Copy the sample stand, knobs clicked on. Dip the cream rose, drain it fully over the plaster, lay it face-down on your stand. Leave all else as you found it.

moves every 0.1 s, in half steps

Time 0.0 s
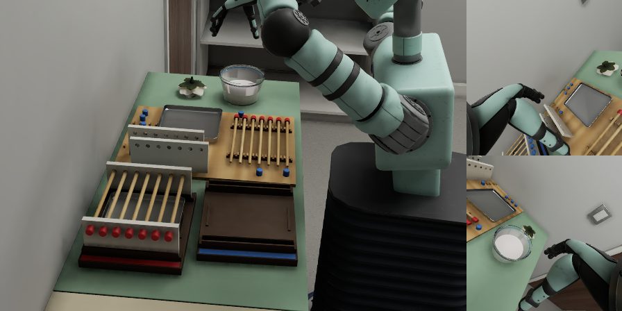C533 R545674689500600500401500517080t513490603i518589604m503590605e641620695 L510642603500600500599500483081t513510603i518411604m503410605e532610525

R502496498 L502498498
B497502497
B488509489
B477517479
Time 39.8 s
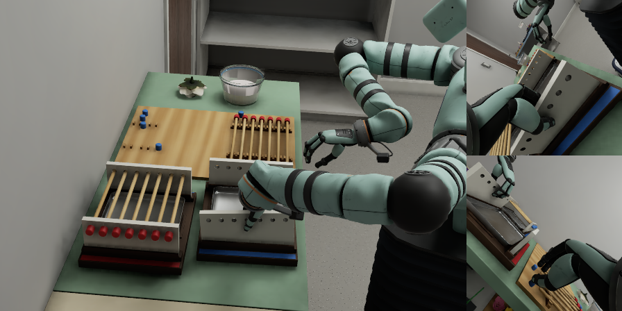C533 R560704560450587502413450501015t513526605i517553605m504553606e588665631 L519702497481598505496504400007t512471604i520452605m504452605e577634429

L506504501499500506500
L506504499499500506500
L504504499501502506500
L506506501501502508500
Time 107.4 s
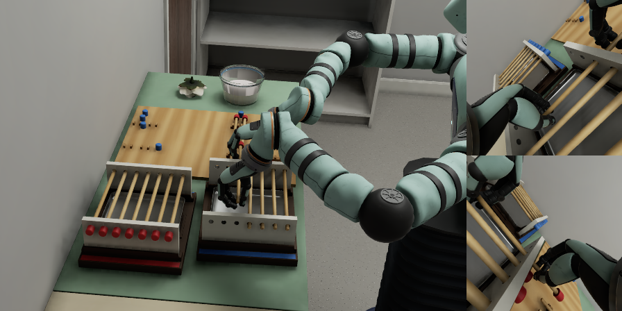C533 R515700555477597511403477501004t512532605i520548605m505548605e585654615 L514703516517599500598483496003t513469605i520453606m505453605e575661456

R502494498t500507498m500497499 L502490502
R503480506498500500500t500502500i500499500m500499500 L502488502
R504470513t500499500i500501500m500501500 L502490502
R504474534496500501500t500499500i500502500m500501500 L504492501
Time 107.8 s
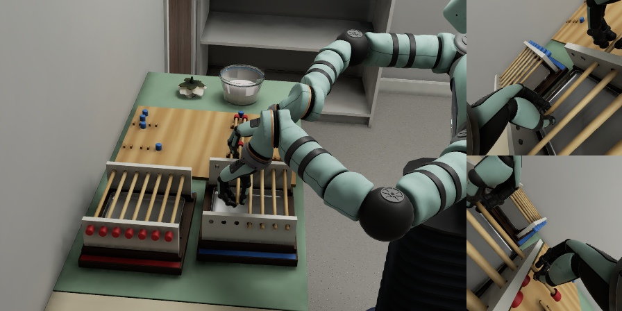C533 R515697555477597511403477502003t512532605i520548605m505548605e585653616 L514702516517599500598483496003t513469605i520453606m505453605e575660456

R506484554492500499500t500494500i500506500m500505500
R507492574490500500500i500504500 L503496504
R509496582490500500500e512500587
R511504571490500500500e513502573
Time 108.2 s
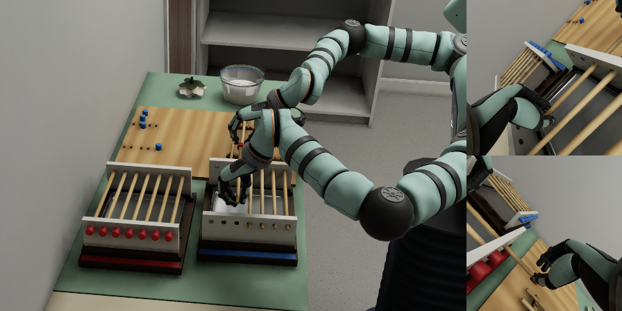C533 R516696570477597504403477503013t512527605i520552605m505552605e586652633 L514702516517599500598483496003t513469605i520453606m505453605e575660456

R514512552494500499500
R514520532498500498500
R513522516
R509514506
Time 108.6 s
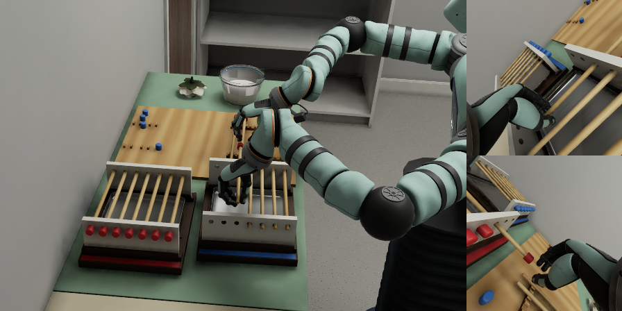C533 R519700577477597501403477503014t512526605i520553605m505553605e588655642 L514701516517599500598483496003t513469605i520453606m505453605e575660455

hold
hold
hold
R502498487 L503496491
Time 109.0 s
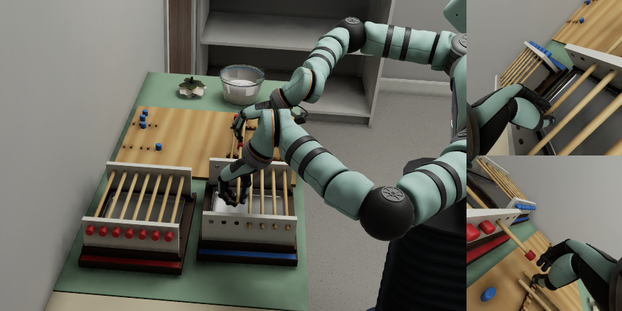C533 R519701577478597501403478504014t512526605i520553605m505553605e588655642 L514701516517599500598483496003t513469605i520453606m505453605e575660455

R501498473 L503496481
R501496459 L502496475
R501494449 L502496475
R501496449 L502496477
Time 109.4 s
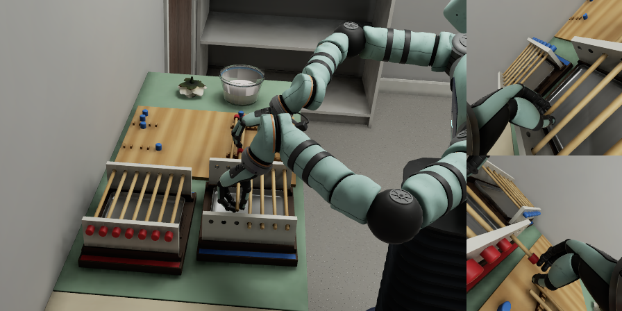C533 R519701567478598501403478504014t512526605i520553605m505553605e586656634 L514701510517599500598483496003t513469605i520453606m505453605e578659453

R502496453 L502496477
R503496461 L502496479
R502496467 L503496481498498500500
R501496471
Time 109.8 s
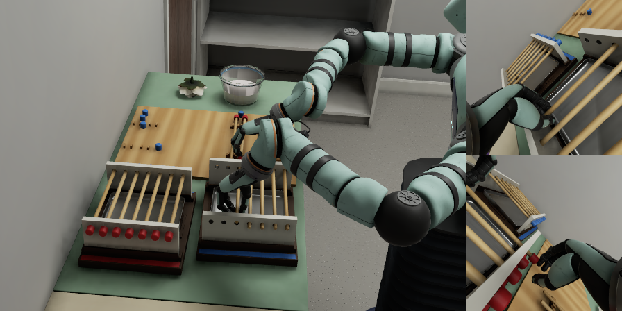C533 R518701558478597501403478504014t512526605i520553605m505553605e585656625 L514701505517599500599483497003t513469605i520453606m505453605e581658450

R502496475
R503496485 L502496502
hold
hold
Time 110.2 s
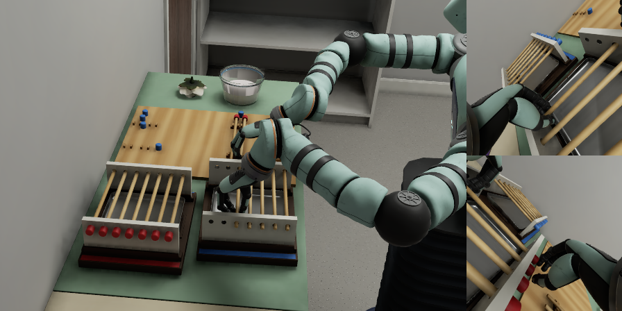C533 R518701555478597501403478504014t512526605i520553605m505553605e585656622 L514701505517599499598483497003t513469605i520453606m505453605e581658450

hold
R502486514 Lt500504500i500496500m500496500
R503474530e500482524 L500496500
R505472550
